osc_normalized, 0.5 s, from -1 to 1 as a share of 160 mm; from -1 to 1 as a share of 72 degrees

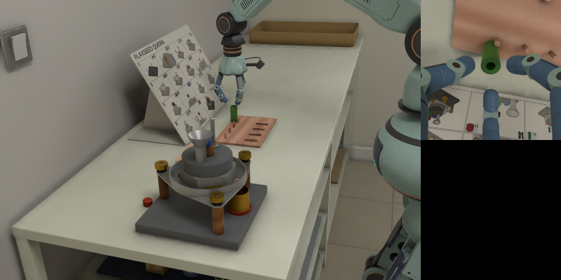R 572 -229 92, 0 0 -100, 27 96 0, 38, tips 0 -27 147, 23 13 147, -24 14 146. Base. Camera 87 1248 647, 33 -85 -41, -94 -34 -5

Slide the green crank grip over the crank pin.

[0.001, 0.001, -0.116, 0.000, 0.000, 0.000, 0.46, 0.000, 0.000, 0.000, 0.000, 0.000, 0.000, 0.000, 0.000, 0.000, 0.000, 0.000, 0.000]
